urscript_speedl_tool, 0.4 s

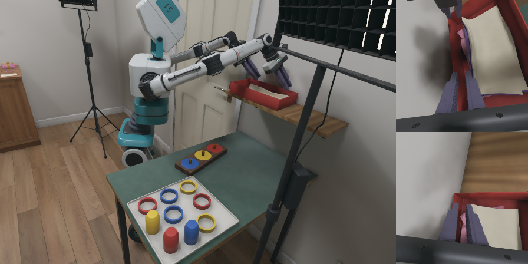R 486 313 1130, 63 77 -7, -67 48 -57, 16. L 359 312 1273, 68 70 -19, -66 48 -57, 16. Base. Camera 723, 4 48 88, 100 -8 0

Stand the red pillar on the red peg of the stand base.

speedl(in_tool([0.006, 0.007, -0.014, -0.01, 0.00, -0.02]), a=5) # right
rq_move(223) # right
speedl(in_tool([0.006, 0.007, -0.011, -0.01, -0.02, -0.01]), a=5) # left
rq_move(224) # left
set_base([0.000, 0.000, 0.000])
